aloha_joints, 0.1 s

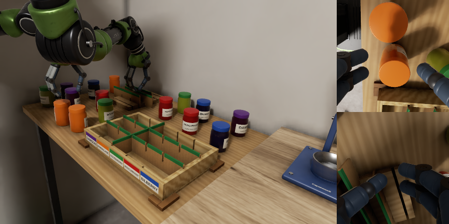R joints -32 17 82 -22 -73 -137, 547 33 112, -10 3 -99, -98 16 10, 13, tips 0 -15 145, 12 15 146, -12 15 146. L joints -51 -28 132 -31 -78 -129, 279 71 141, 0 1 -100, 100 1 0, 56, tips 0 37 145, 12 -36 146, -12 -36 147. Torso joints 785. Base. Camera -22 -689 380, 67 63 -38, 70 -71 5
[-0.882, -0.491, 2.303, -0.544, -1.362, -2.260, 0.45, 0.000, 0.037, 0.145, 0.012, -0.036, 0.146, -0.012, -0.036, 0.147, -0.554, 0.302, 1.439, -0.389, -1.282, -2.394, 0.10, 0.000, -0.015, 0.145, 0.012, 0.015, 0.146, -0.012, 0.015, 0.146, 0.785, 0.000, 0.000, 0.000]

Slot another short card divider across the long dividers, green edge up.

[-0.882, -0.492, 2.304, -0.543, -1.362, -2.259, 0.45, 0.000, 0.037, 0.145, 0.012, -0.037, 0.146, -0.012, -0.037, 0.147, -0.585, 0.425, 1.253, -0.355, -1.177, -2.488, 0.11, 0.000, -0.015, 0.145, 0.012, 0.014, 0.146, -0.012, 0.014, 0.146, 0.785, 0.000, 0.000, 0.000]
